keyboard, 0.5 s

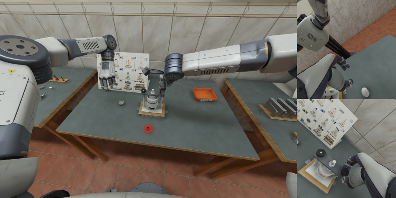R 79 361 428, 1 100 -1, 3 1 100, 20, tips 13 30 124, 23 66 125, 6 64 126, -10 41 57, -22 41 52. L -226 348 450, 0 100 -1, 0 1 100, 36, tips 15 -21 124, 23 -72 125, 6 -72 125, -10 -40 66, -21 -39 60. Base. Head 3 45. Camera 542, 0 70 71, 100 0 0

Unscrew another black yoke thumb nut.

R> r1 w1 q43 x15 thumb 2 0 -1 ring -1 1 -1 little -1 1 -2 L> x1
